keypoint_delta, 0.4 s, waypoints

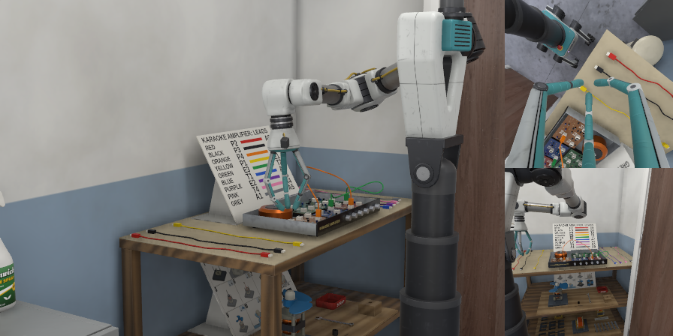R 92 383 1915, 8 100 -5, -87 10 48, 25, tips 0 -19 199, 16 10 199, -16 9 199. Base. Camera 1345, 0 15 99, 100 0 0

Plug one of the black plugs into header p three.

R474570466503498490501501504i500500500m500500500
